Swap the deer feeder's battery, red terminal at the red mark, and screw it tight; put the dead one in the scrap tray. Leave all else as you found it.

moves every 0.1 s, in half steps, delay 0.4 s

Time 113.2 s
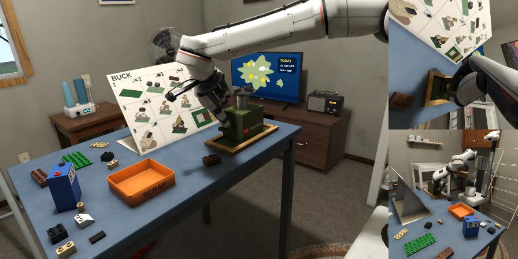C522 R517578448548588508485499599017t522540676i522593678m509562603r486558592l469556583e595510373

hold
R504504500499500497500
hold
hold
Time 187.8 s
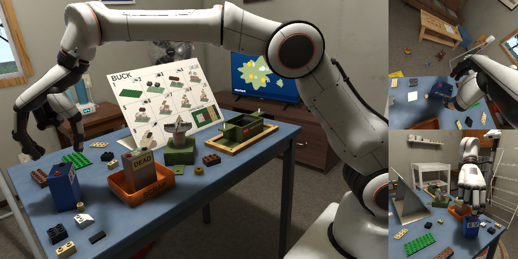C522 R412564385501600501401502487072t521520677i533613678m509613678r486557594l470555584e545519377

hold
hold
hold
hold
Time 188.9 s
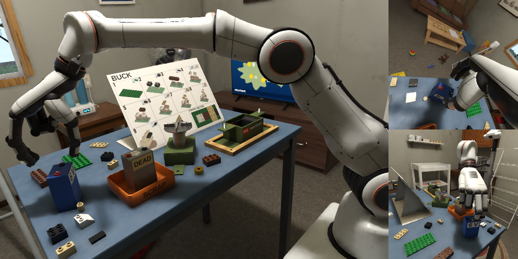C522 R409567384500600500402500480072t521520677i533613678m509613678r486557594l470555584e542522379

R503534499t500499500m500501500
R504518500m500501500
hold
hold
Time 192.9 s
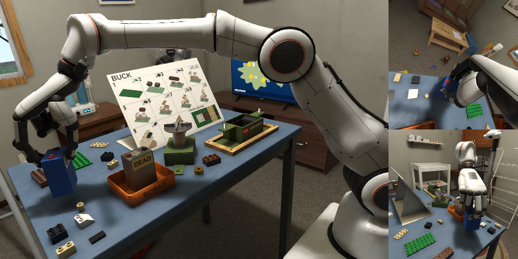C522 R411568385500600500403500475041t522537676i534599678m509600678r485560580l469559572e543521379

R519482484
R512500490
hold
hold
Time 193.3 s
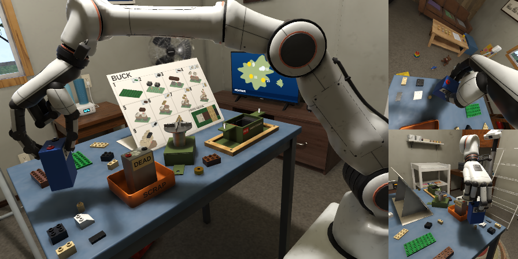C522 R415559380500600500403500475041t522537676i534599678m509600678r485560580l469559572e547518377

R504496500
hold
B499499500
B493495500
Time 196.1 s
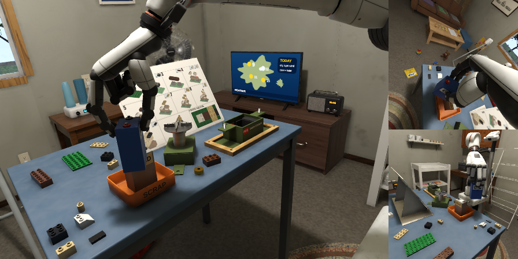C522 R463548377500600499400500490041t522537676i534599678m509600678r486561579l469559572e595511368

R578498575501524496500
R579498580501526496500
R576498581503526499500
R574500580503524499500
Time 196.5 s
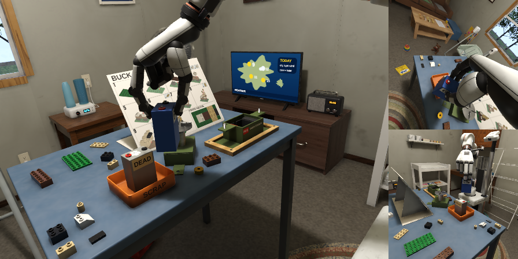C522 R481546392499600499400499510041t523537676i534599678m509600678r486561579l469559572e613505366

R574502582501524496500
R571502583501526496500
R568502584503526499500
R569504589503526499500
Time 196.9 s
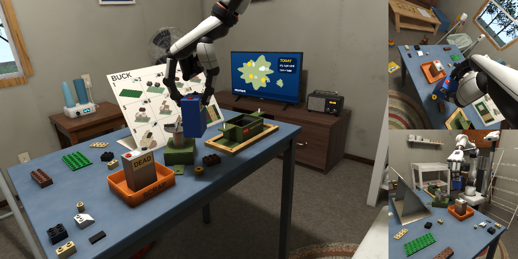C522 R497546409499600499404499529041t523537676i534599678m509600678r486561579l469559572e625504363

R567506588501526498500
R562506588501526496500
R561508592503526497500
R555510590503524499500
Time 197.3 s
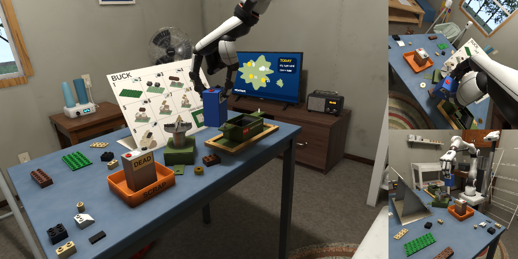C522 R512547426499600499411499546041t523537676i534599678m509600678r486561579l469559572e630504360

R546514580503522499500
R536516567503520499500
R523516547503514499500
R513516528503508499500
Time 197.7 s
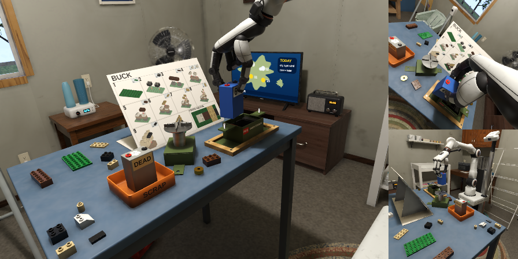C522 R526549445499600499422500563041t523537676i534599678m509600678r486561579l469559572e631504360

R506510513
hold
R503496499501500498500
hold
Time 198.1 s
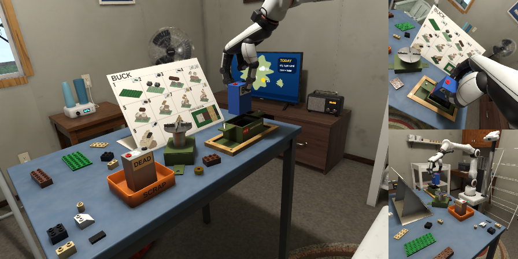C522 R534552460499600499432500573041t523537676i534599678m509600678r486561579l469559572e629504362

hold
hold
hold
hold
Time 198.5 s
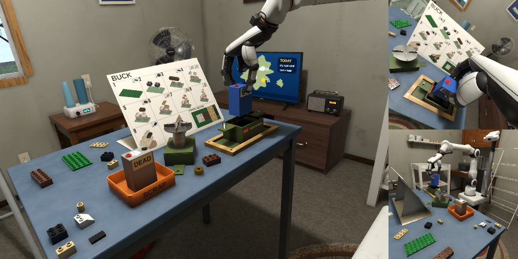C522 R534554462499600500433500574041t523537676i534599678m509600678r486561579l469559572e628504362

hold
hold
R501498498t501528492i498485497
hold
R501498498
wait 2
R504508491512502502500
R505518482522502504500
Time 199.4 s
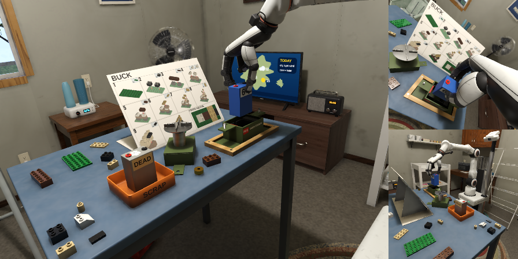C522 R534554461500600500433500574041t522537676i533599678m509599678r486561579l469559572e628504363

R506520479524502505500
R506518485522502504500
R504520491
R502518494504500500500
R501518498
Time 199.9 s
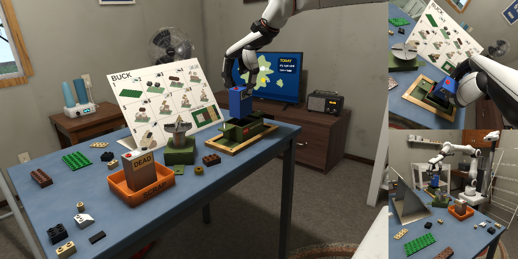C522 R534556461499600505434496575041t522537676i533599678m509599678r486561579l469559572e632504358

R501516498
R501510496
R501500492
R502498490
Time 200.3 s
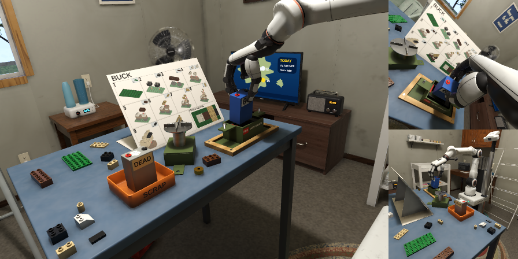C522 R535560459497598517434485574041t522537676i533599678m509599678r486561579l469559572e637505354

R501498492
R501502503492500499500
R499504515481500499500
R498508523477500498500
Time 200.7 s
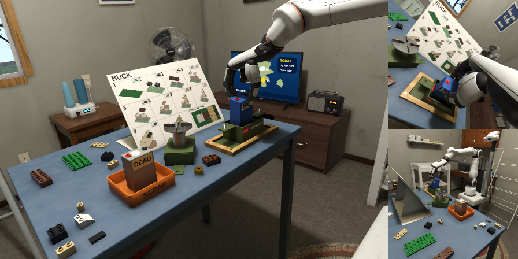C522 R535563458498598518434485574041t522537676i533599678m509599678r486561579l469559572e637505354

R500508523479500498500
R500504517487500499500
R501502509
hold
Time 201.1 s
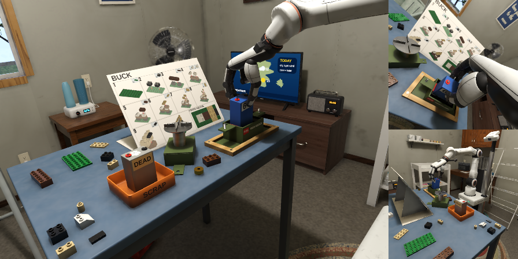C522 R534564458498599511434490575041t522537676i533599678m509599678r486561579l469559572e634504356

hold
hold
R502512501
R502530501
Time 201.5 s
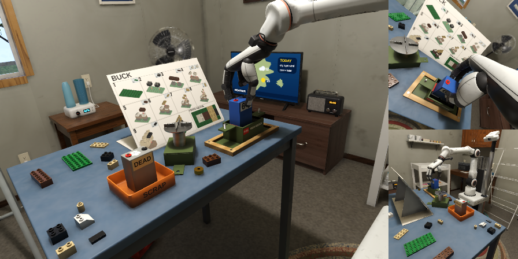C522 R534566461500600501434499575041t522537676i533599678m509599678r486561579l469559572e629504362

R502540501
R503536499
R503528499
R503520499
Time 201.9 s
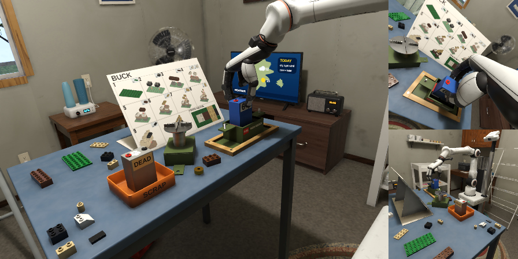C522 R534566461499600501434499575041t522537676i533599678m509599678r486561579l469559572e629504361

R503514499
R501512498
R501506498
hold
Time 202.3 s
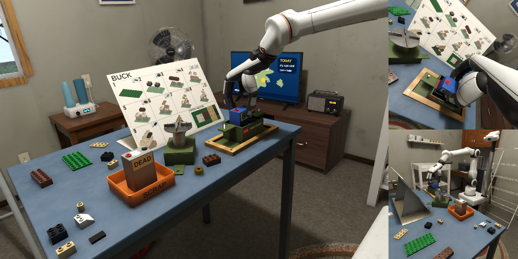C522 R534576462500600501434499575041t522537676i533599678m509599678r486561579l469559572e629504362

hold
R503510499t501515497i499493499m500493498
Rt500499500i500499500m500499500
Ri500501500m500501500
R501508498t500499500i500501500m500501500
Rt500499500i500502500m500502500
R503498499t500498500i500502500m500502500
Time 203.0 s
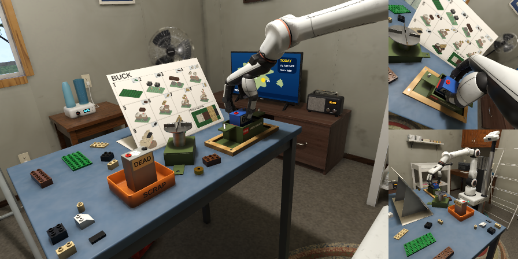C522 R534578462499600501434499575042t521537676i533599678m509600678r486561579l469559572e628504362

R503484499t500489500i500509500m500508500r500498505l501498505
R502468501t500485500i500513500m500512500l500498505
R500458500t500486500i500511500m500512500r500498509l501497508
R497454497500496500500m500506500r500498507l500499505
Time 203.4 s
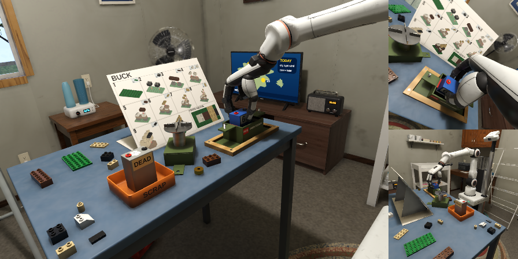C522 R534579462499600501434499575046t521535677i533602678m509602678r486561579l469559572e628504362

R481456488500488500500r500501505l500500504
R459462478498478499500r500500503l501500502
R434468466498470499500r500500503l501500502
R419476460500466500500l501500502
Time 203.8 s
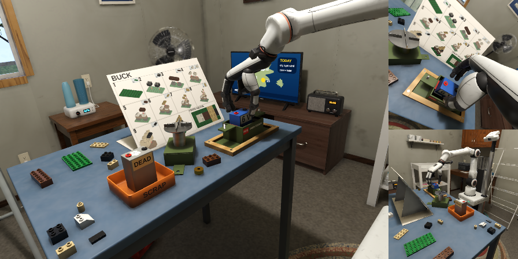C522 R534574462499600501434498575069t521522677i533613678m509613678r486559584l469557577e629504361

R410482455500462500500r500499502l500500502
R410484455499462502500
R408486454499462502500
R409490452497464501500
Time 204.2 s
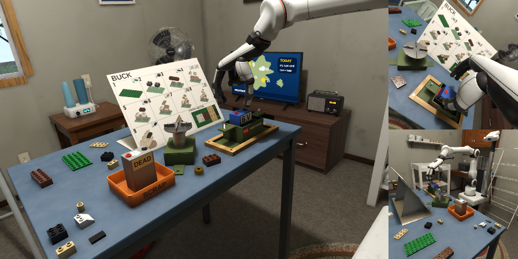C522 R528564458500600501426499567078t521517677i533616678m509616678r486558591l469556582e626504364

R409494452497464501500
R412496456499464504500
R424504462499470504500
R439512470499474504500
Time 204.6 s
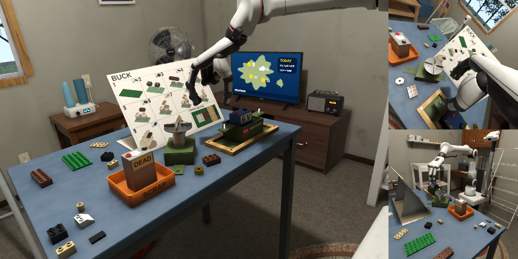C522 R508560449500600501410500544078t521517677i533616678m509616678r486557594l469556584e617505371

R459520478499480504500
R481522488499488504500
R495516496
R500506500499498502500
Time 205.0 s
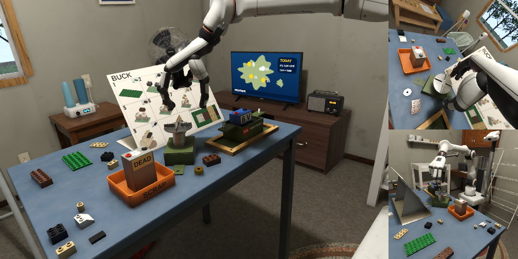C522 R489558439501600501402501518078t521517677i533616678m509616678r486557594l469556584e605509378

hold
hold
hold
hold
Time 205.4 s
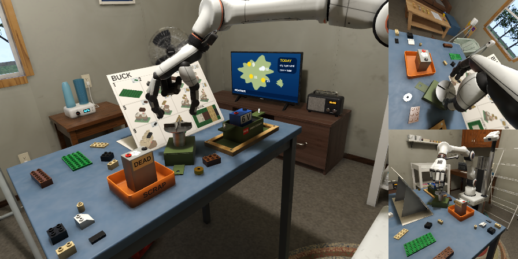C522 R481562435500600501400500506078t521517677i533616678m509616678r486557594l469556584e600511381

hold
Rt500499500i500502500
Rt500492501i500510501m500505500r500498507l501499501
Rt500481502i498516502m499516501r499501534l502495519
Rt500473499i497525499m497526500r496538569l499512554
Rt500478497i497521497m497525499r496585566l491559565
Ri498513497m498516499r498579536l488587537
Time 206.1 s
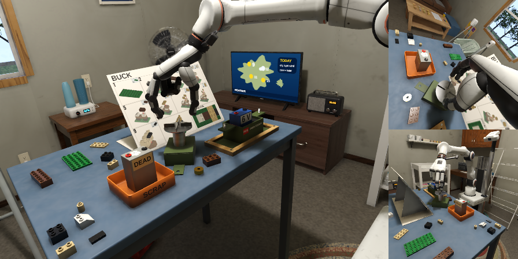C522 R480562435500600500400500505078t521517677i533616678m509616678r486557594l469556584e600511381

Rr500550505l493567505
R504500500r500518498l499532492
Rr500508498l500513494
Rr500503499
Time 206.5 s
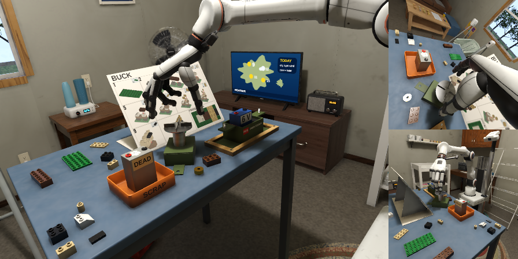C522 R480562435500600500400500505133t521489677i531644678m506643679r482598668l467574645e600511381

hold
hold
R504518500500502500500t500507501i500494501m500497499r500497500l500498501
R504536500498504499500t500513501i500488501m500492499r500491500l501493504
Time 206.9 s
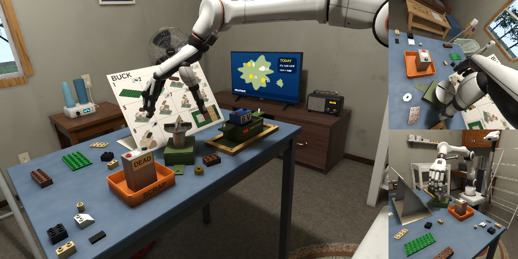C522 R481562435500600500400499505137t521485675i530649677m506649678r482649673l460643648e600511381

R504554500t500515501i500486501m500488500r500488500l501490505
R503562499t500505500i500490500m500487500r500488500l500491504
R503570499t500504500i500496500m500494500r500495500l500497501
R502572501i500498500m500495500r500496500l500498501
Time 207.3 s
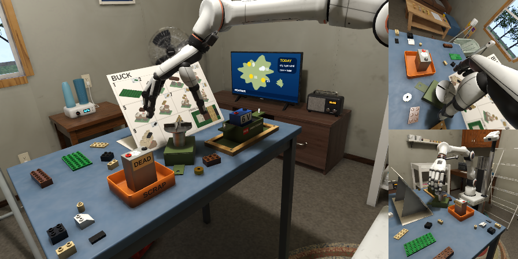C522 R481563435500600500400500506137t521487676i530646677m506648678r482649673l460645647e600511381

R504570501t500508500i500498500m500499500
R504564500t500501500i501500500m500498500
R503548499r500499500
R503534499t500497500i500501500
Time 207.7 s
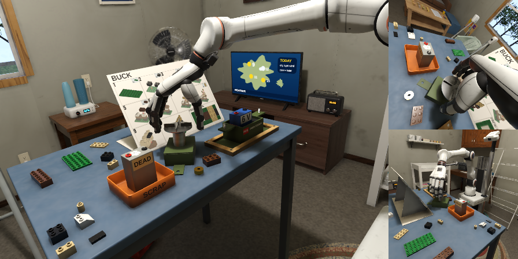C522 R481574435500600499400500507113t521499677i529632678m506634678r482635673l461634652e601511381

R503516499
hold
R503500499
hold
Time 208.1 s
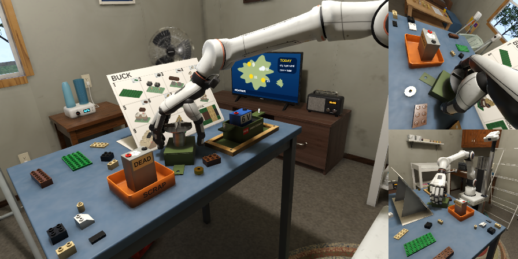C522 R481589435500600499400500507106t521504677i530631678m506632678r482633673l461634652e600511381

Rt500503500i500498500m500497500r500497500l500498501
Rt500505500i500496500m500495500r500495500l500496502
Rt500505500i500496500m500495500r500495500
Rt500505500i500496500m500495500r500495500l500495502
Rt500504500i500496500m500495500r500495500l500495501
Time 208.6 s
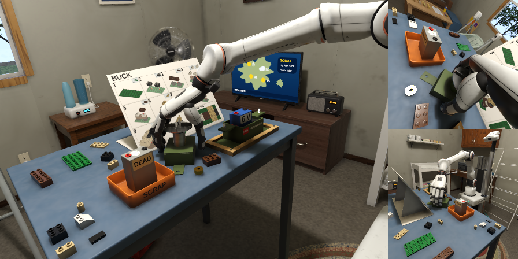C522 R481592435500600500400500507108t521502677i530631678m506632678r482632672l461634653e600511381

Rt500504500i500496500m500495500r500495500
Rt500504500i500496500m499500500r500495500l500496500
Rt500504500i500495500m500501500r500495500l500497499
Rt500504500i500495500r500500501l500497499
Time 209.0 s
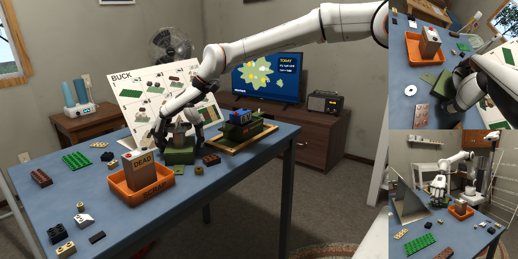C522 R481592435500600500400500507097t521508677i530627678m506626678r482626672l461627655e600511381

Rt500501500i501500500m500499500r500499500l500500499
Rt500510500i500496500m500497500l500501500
Rt501520499i500491500m500494500r500498500
R502500501t501526497i499487499m500493499r500497500
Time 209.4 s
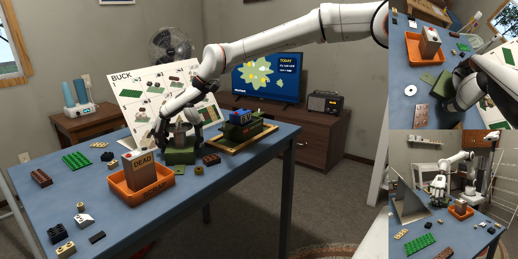C522 R481592435500600500400500507089t521512677i530621678m506624678r482621673l461620655e600511381

R502490501r500496500
R502478501t501525497i500484499m500492499l500497500
R503466499
R503462499
R503456499t500525497
R502454501
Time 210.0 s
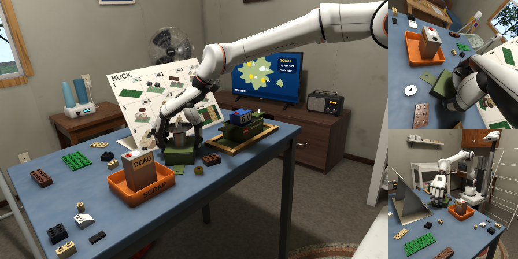C522 R481591435500600499400500507085t522516677i529621678m506622678r482621673l461621655e600511381

R502462501
R503476499
R503488499
hold
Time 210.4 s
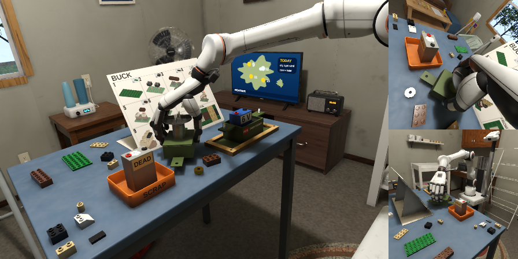C522 R481584435500600500400500507085t522515677i530621678m506621678r482621673l461618655e601511381

hold
hold
R506480502500506500500
R511462504500512500500
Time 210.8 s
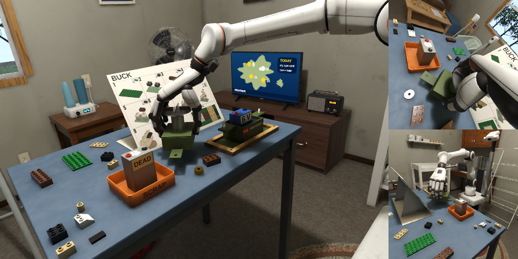C522 R481578435500600500400500507085t522515677i530621678m506621678r482621673l461618655e601511380

R530444511502520501500
R548442521500526500500
R569444533500530500500
R585456541500532500500
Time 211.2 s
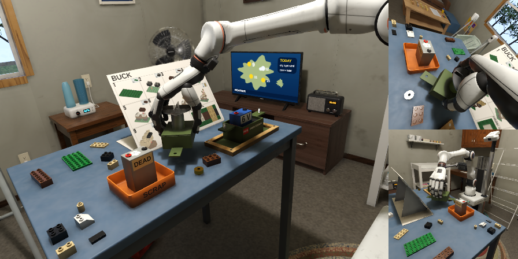C522 R481577435500600499400500508085t522515677i530621678m506621678r482621673l461618655e601511380

R593466547501532498500t499525497r501496500
R595472547501532498500
R595480547501532498500
R600482547501534498500
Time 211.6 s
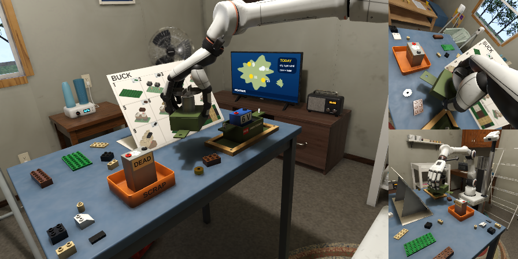C522 R492564441500600499404500529085t522515677i530621678m506621678r482621673l461618655e608508376

R598486546501534496500
R594492545501532496500
R583502540501528496500
R568508535501524498500
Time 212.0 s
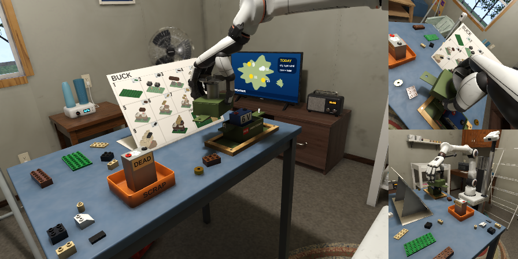C522 R513559451499600499415499552085t522515677i530621678m506621678r483621673l461618655e620505370

R545518522501516496500
R525522512501510496500
hold
R504504501501502498500
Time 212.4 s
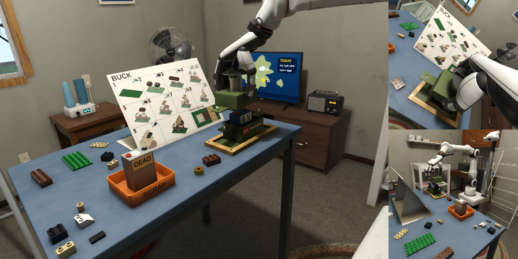C522 R531558460499600500429499570085t521515677i530621678m506621678r483621673l461618655e627504363

R501500498
hold
hold
hold
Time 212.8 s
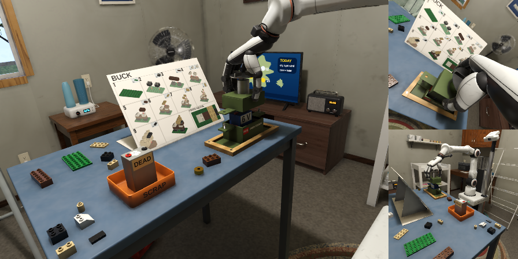C522 R536561463500600500434500575085t521515677i530621678m506621678r483621673l461618655e629504362

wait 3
R500510500
R501522498502500501500
R501530498
R501528498
R500524500
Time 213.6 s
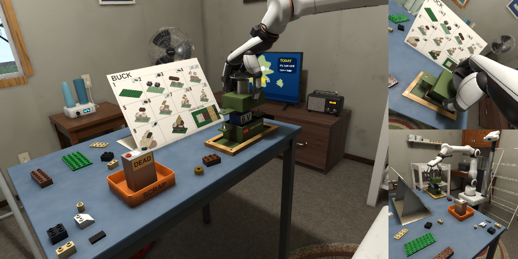C522 R536561462500600500434500575085t521515677i530621678m506621678r483621673l461618655e629504362

R502518501
R503508499
hold
hold
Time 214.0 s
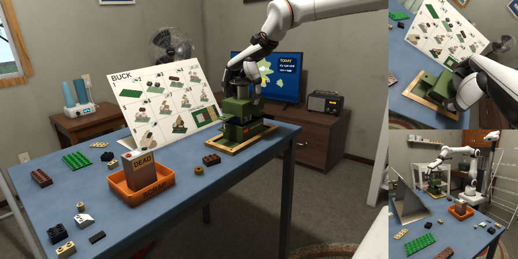C522 R535566462500600501434500575085t521515677i530621678m506621678r483621673l461618655e629504362

hold
R502500501
R502504501
R502508501
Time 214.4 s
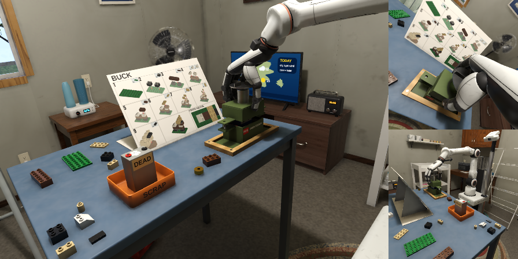C522 R535569462500600501434500575085t521515677i530621678m506621678r483621673l461618655e629504362

R503510499
R501510498
R503512499
R502514501
R502498501
